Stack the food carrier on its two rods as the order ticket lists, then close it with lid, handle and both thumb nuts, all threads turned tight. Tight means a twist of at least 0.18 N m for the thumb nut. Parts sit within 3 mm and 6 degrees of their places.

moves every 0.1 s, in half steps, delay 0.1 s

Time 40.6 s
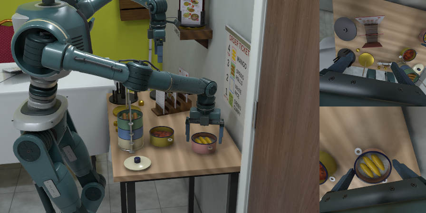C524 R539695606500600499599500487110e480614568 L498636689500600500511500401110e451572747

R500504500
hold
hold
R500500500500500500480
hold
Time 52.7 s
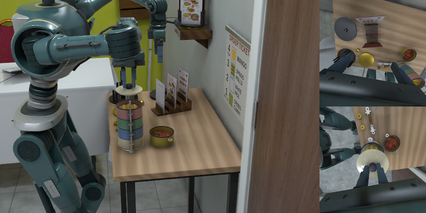C524 R470640611500600499598500522022e473577535 L498636689500600500511500401110e451572747

R499508510
hold
R500500500
hold
R499512498500498500500
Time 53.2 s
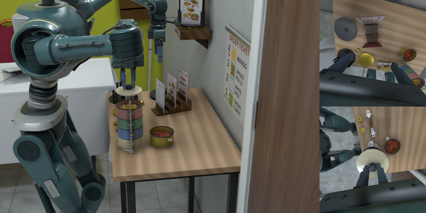C524 R470642613500600500597500522022e475578539 L498636689500600500511500401110e451572747

R501532497500496500500
R501550497501496502500
R501556497e504526502
R500548500
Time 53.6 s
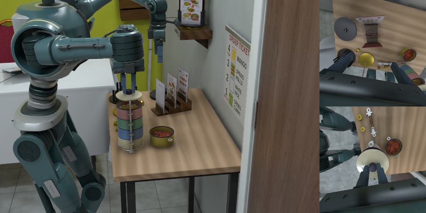C524 R470648613500600500597500525022e475582539 L498636689500600500511500401110e451572747

R500532500
R500518500
hold
hold
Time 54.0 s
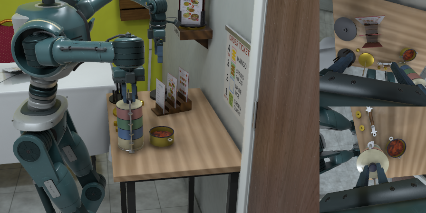C524 R470655613500600500597500525022e476585539 L498636689500600500511500401110e451572747

hold
R500502500500500500520
hold
hold
hold
